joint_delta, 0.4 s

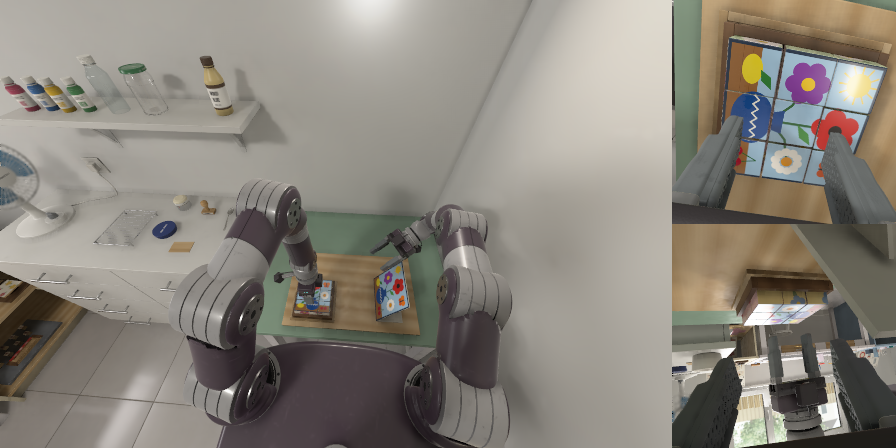R joints 10 62 20 58 -138 -85 29, 470 -113 170, -38 75 -54, -88 -47 -2, 66. L joints -13 25 40 108 4 6 -81, 353 122 109, 2 -1 -100, 100 1 2, 59. Torso joints 775. Base. Camera 22 5 868, 65 5 -76, 8 -100 0

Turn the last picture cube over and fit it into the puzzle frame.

R500501499498500500501500 L478262581696478366543507 B500500500
